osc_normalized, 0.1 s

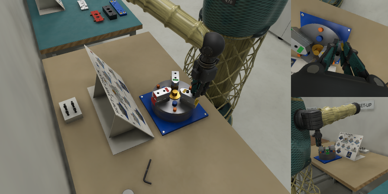R 571 80 166, 0 0 -100, 48 88 0, 17. Base. Camera 1197 246 832, -53 -37 -76, -58 81 1

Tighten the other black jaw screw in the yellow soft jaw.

[0.007, 0.007, 0.000, 0.000, 0.000, -0.179, 1.00, 0.000, 0.000, 0.000]
